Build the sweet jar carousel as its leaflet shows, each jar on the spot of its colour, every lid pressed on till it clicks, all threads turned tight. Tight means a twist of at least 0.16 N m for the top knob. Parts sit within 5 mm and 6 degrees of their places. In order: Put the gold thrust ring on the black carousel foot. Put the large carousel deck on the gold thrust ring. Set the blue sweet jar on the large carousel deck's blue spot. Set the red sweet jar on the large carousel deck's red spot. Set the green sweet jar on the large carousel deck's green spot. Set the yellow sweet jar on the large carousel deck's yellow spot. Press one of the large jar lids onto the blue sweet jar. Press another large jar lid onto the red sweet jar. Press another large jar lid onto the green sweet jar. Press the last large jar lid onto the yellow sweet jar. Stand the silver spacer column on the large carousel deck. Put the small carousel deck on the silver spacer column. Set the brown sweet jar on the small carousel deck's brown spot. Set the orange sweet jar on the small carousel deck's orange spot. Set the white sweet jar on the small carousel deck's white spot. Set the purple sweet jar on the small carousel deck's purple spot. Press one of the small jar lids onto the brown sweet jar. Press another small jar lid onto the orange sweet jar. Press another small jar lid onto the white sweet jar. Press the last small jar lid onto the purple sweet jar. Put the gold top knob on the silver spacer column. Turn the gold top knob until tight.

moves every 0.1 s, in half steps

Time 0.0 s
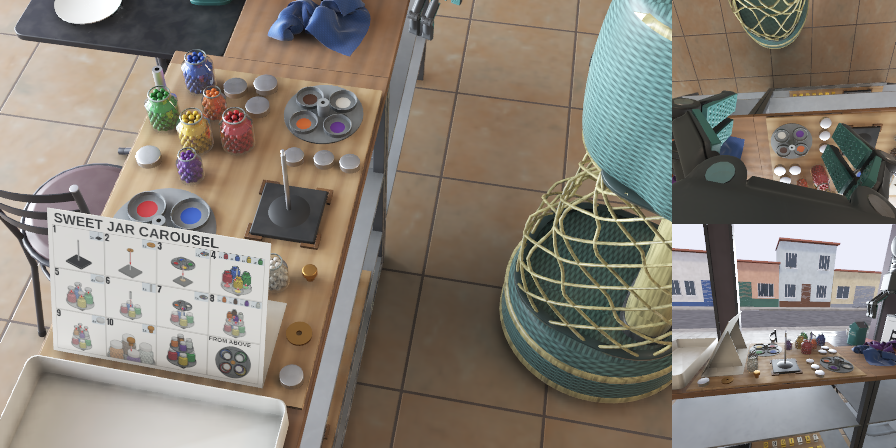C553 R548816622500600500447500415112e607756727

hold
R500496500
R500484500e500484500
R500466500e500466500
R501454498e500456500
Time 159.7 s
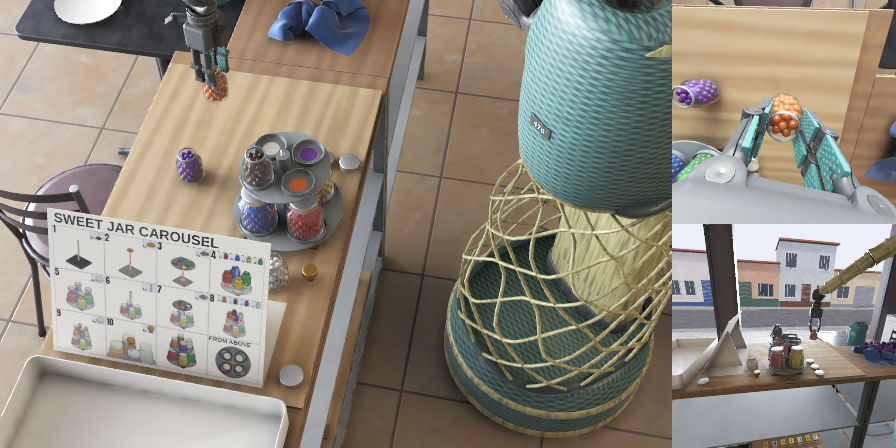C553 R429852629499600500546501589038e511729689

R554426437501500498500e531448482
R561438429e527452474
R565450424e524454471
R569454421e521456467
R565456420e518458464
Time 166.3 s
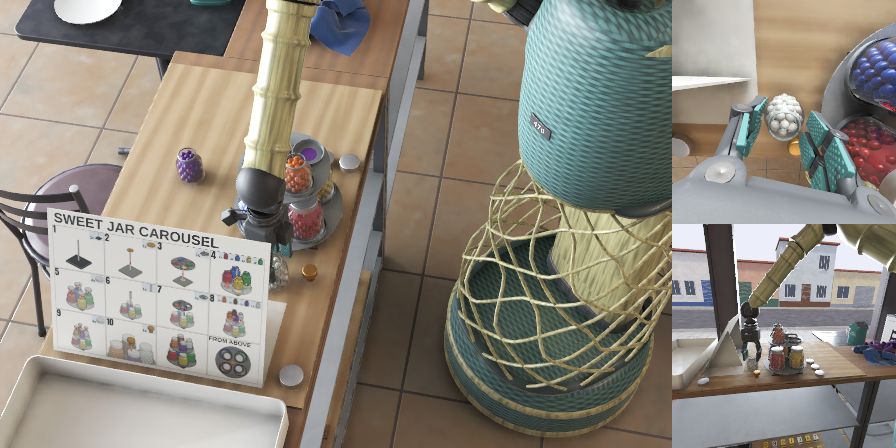C553 R463873515500600500546500589054e496727589

hold
R500500500500500500469
hold
hold
hold
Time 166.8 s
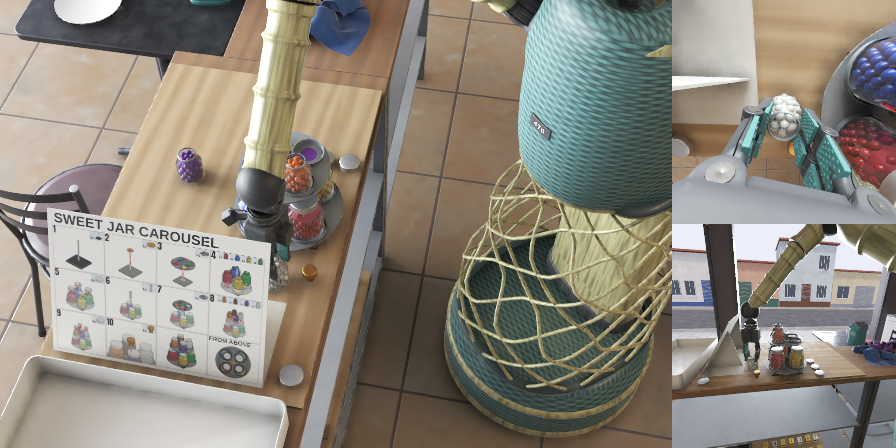C553 R463873515500600500546500589037e496727589

R500494500
R502472505
R503446510
R505420515e518458548
R506404517
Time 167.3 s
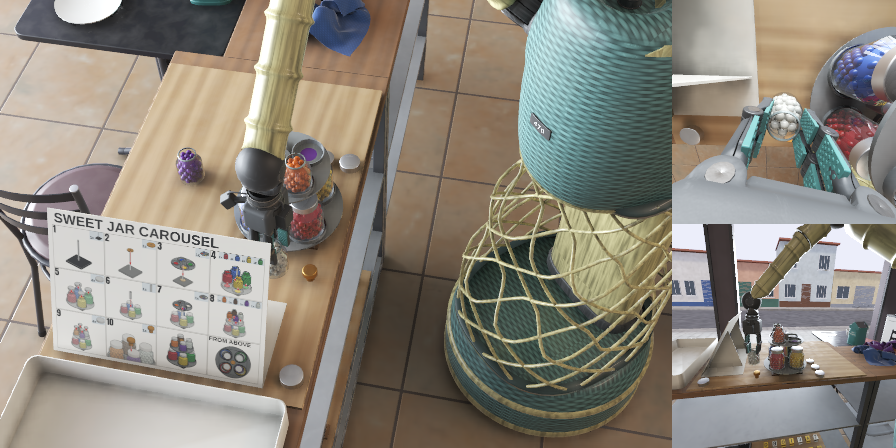C553 R464860517500600500546500589038e498721595

R505398519
R507398520
R505396519
R505396519
R505398519
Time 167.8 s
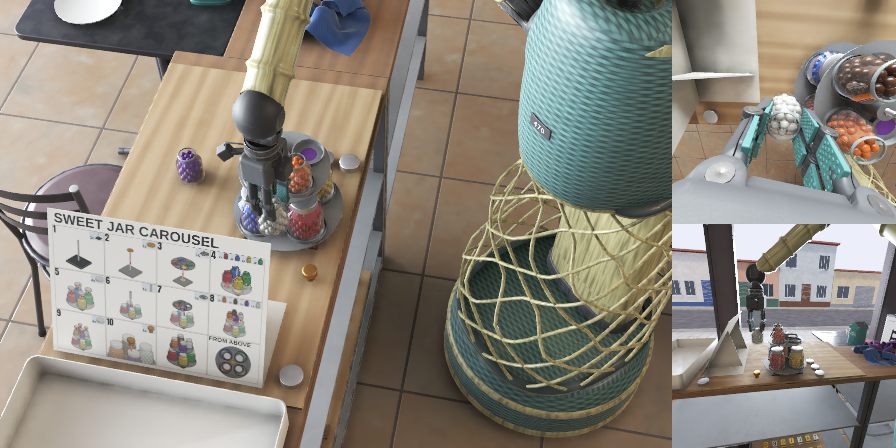C553 R465833522500600500546500589037e508707610

R507398520
R504400527
R503404537
R499418558
R497436576
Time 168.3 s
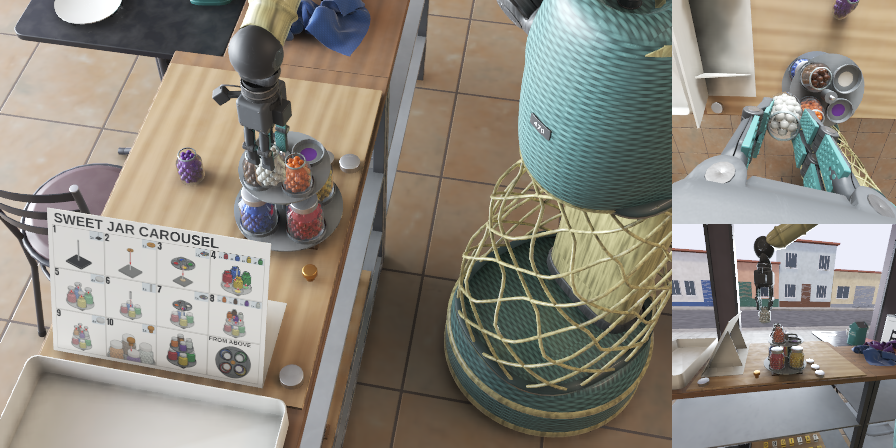C553 R466809534500600500546500589037e517698626

R495460590
R491480597
R489502601
R488518598e505514583
R489542590
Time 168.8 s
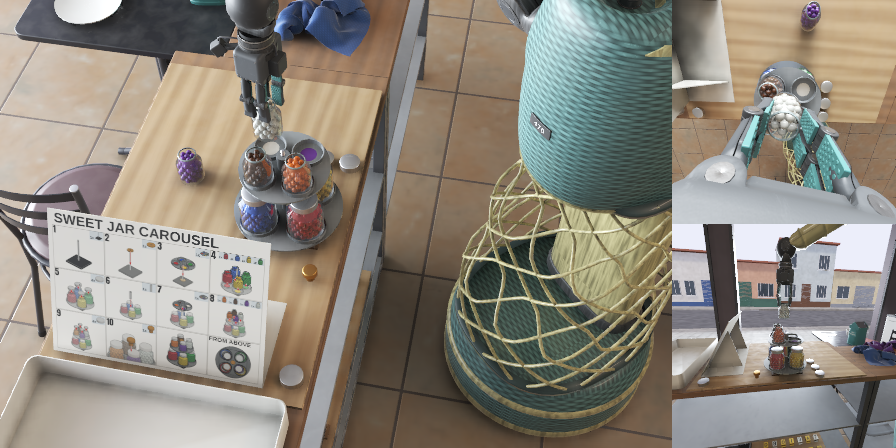C553 R464808559500600500546500589037e522698650

R492562576
R495570552
R496568526
R500554511
R500536504
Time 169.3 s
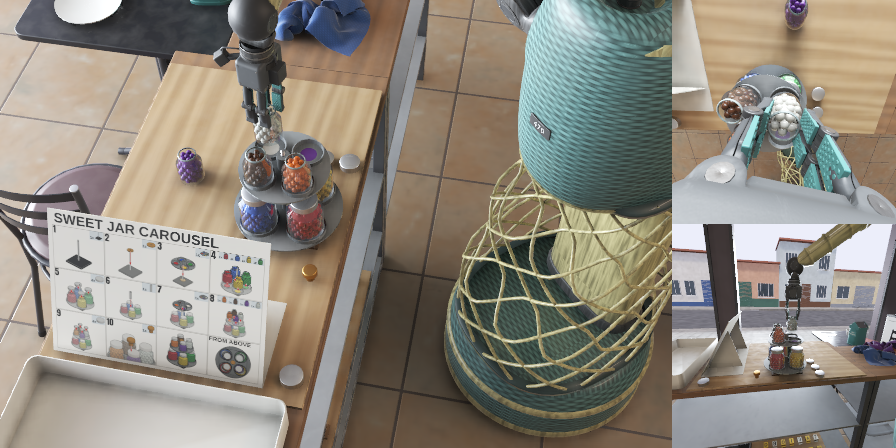C553 R462825570500600500546500589037e518703656

R502518501
R500506500
R501500498
hold
hold
hold
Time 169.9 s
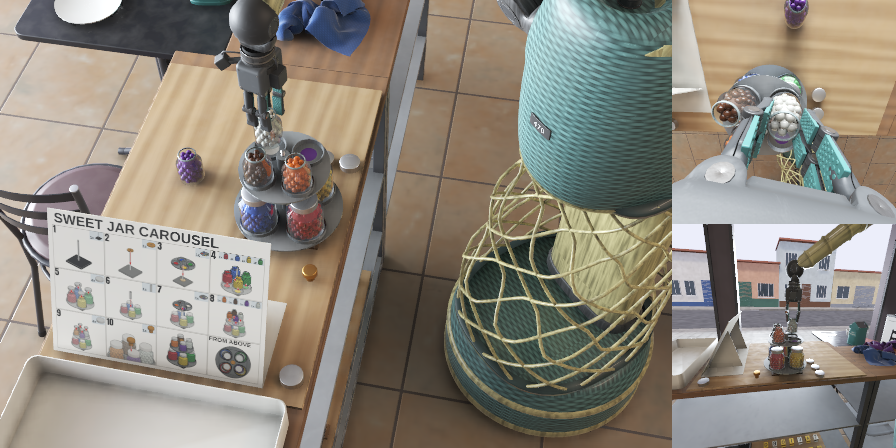C553 R462826570500600500546500589037e517703655

R500512500
R500526500
R501532498
R501526498
R500514500
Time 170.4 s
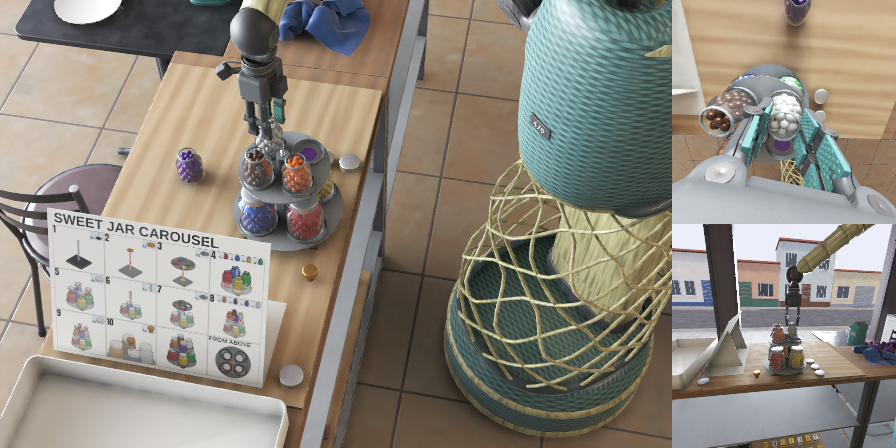C553 R462833569500600500546500589037e514705653

hold
hold
R500500500500500500513
hold
hold
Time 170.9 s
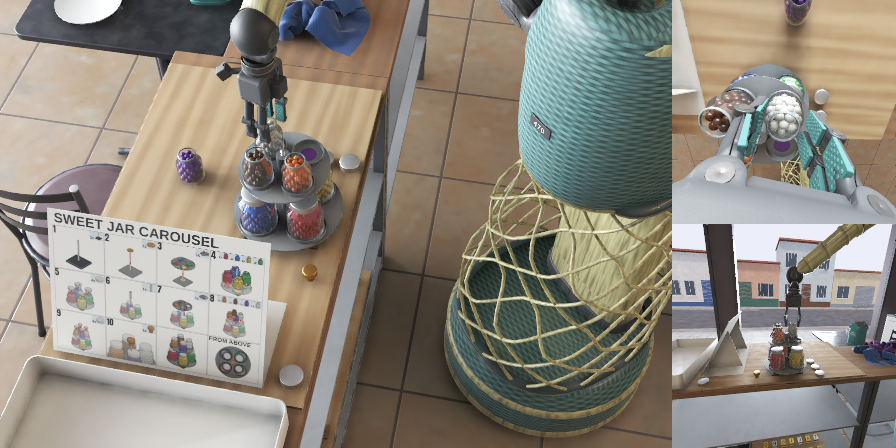C553 R462833570500600500546500589051e514705653

hold
R500496500
R493474502
R481456505
R451468516
R422494526500500500503
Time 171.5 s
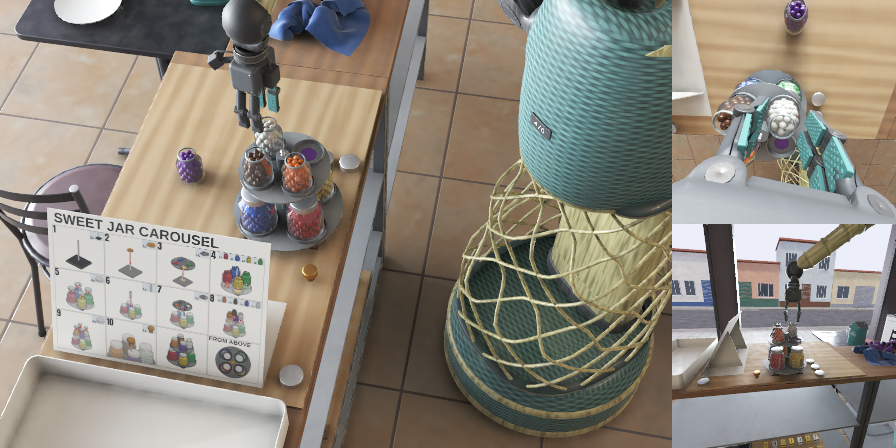C553 R457827571500600500546500589051e514705656

R404520532
R402532533e454546508
R404534532e452548503
R407536531e454548497
R412548528e455548494
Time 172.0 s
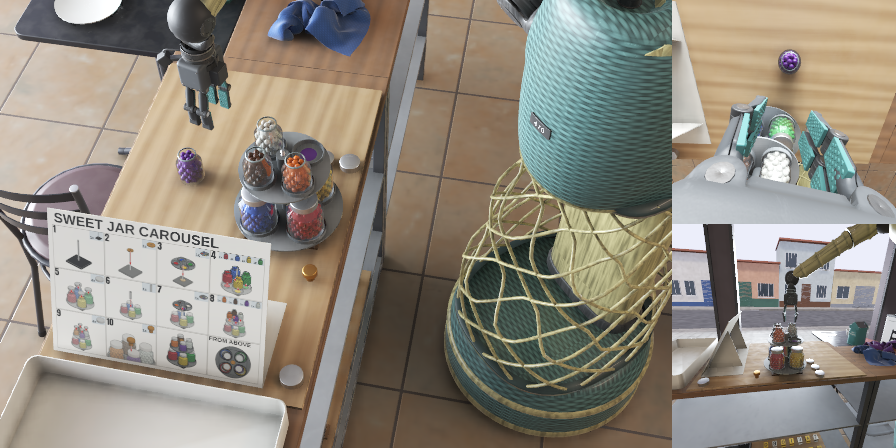C553 R431834580501600500546500589054e502718657

R419562527e455552489
R434576522e454552487
R450586517e457552484
R469588509e464546482
R484582502e470540484
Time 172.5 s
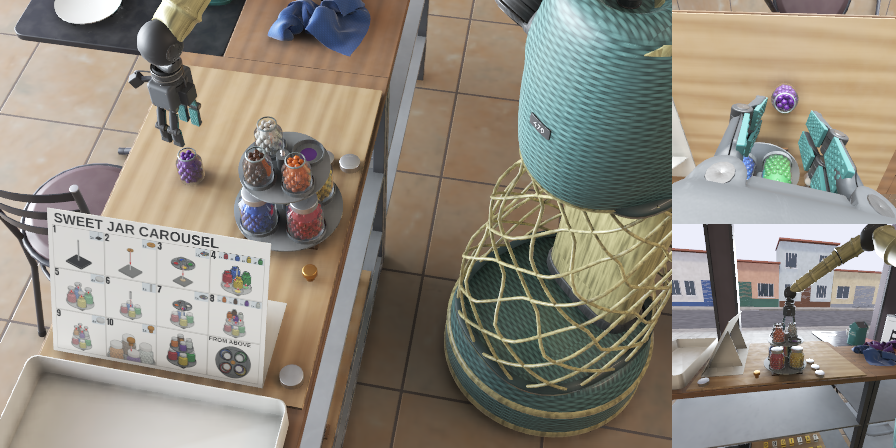C553 R415855586501600500546500589054e490732653

R496560500
R500538500
R503518499
R503508499
hold
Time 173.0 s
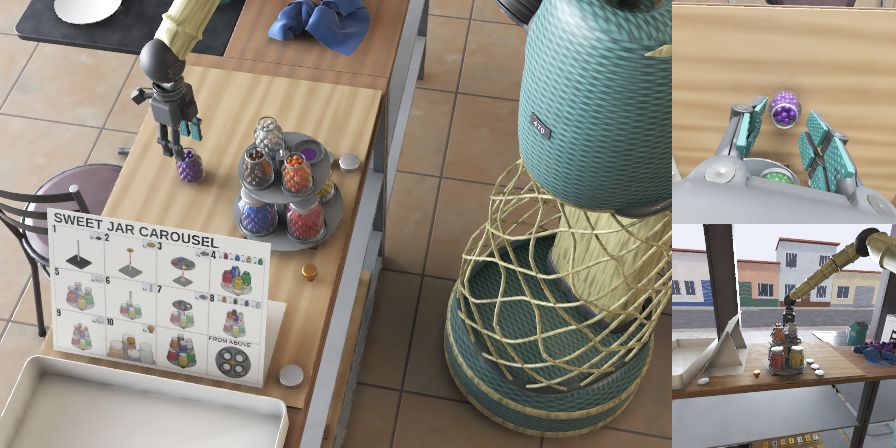C553 R414864586500600500546500589054e487736651

hold
hold
R504520500
R507540498
R504546500
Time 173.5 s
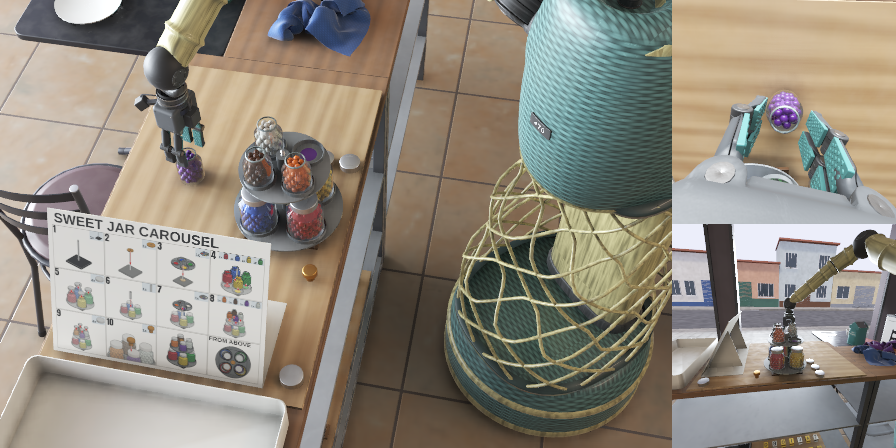C553 R415870586500600500546500589054e486738650

R500534500
R500518500
R503504499
hold
hold
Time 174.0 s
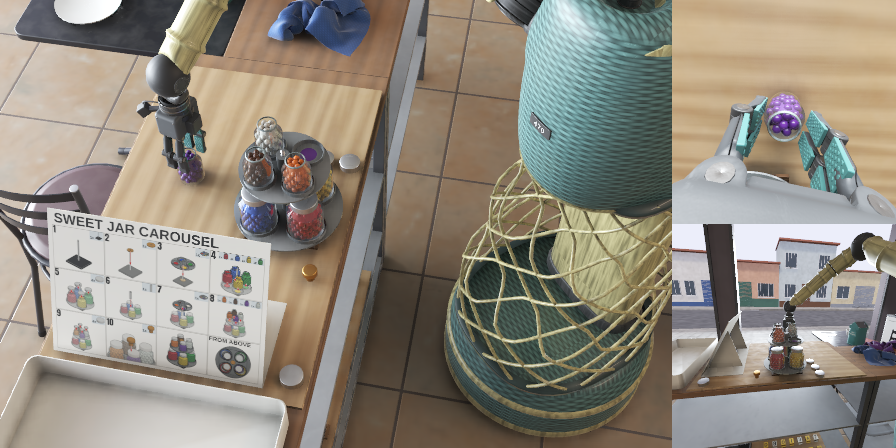C553 R415874586500600500546500589054e484740649

R500498500500500500469
hold
hold
R501500498
hold
hold
